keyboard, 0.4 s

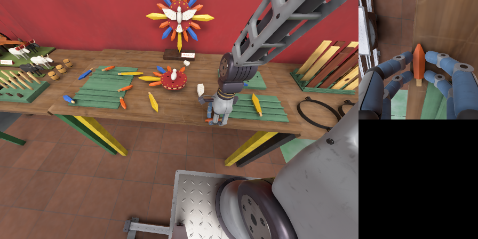R 158 442 304, -1 100 -1, -5 1 100, 18, tips 19 -15 147, 18 19 147, -18 18 146, -18 -17 146. Base. Camera 1299, 0 83 56, 100 0 0

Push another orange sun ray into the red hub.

> x18 thumb 0 10 -5 index 0 -16 -7 middle 0 -19 -7 ring 0 18 -8
